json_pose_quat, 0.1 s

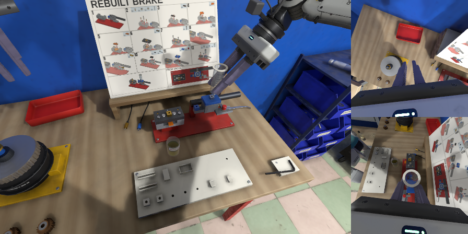R 553 -120 174, -11 57 -82, 98 17 -1, 30. L 456 342 286, 19 18 -96, 71 -71 1, 20. Base. Head 0 48. Camera 149 0 481, 67 0 -74, 0 -100 0
{"right": {"position": [0.553, -0.120, 0.174], "rotation": [0.233, -0.614, -0.729, -0.191], "gripper": 0.030}, "left": {"position": [0.456, 0.342, 0.286], "rotation": [0.047, -0.916, -0.380, -0.124], "gripper": 0.020}, "base": [0.000, 0.000, 0.000], "head": [0.000, 0.836]}

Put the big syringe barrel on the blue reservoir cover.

{"right": {"position": [0.566, -0.118, 0.164], "rotation": [0.230, -0.616, -0.728, -0.194], "gripper": 0.000}, "head": [-0.001, 0.836]}
